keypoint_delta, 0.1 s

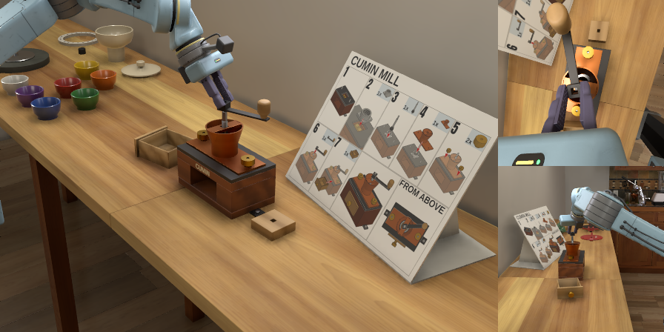R -52 465 1188, 49 82 -28, -51 1 -86, 19. Base. Camera 672, 0 45 89, 100 -1 0

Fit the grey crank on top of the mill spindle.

R501504498492499483511498516 B500500500
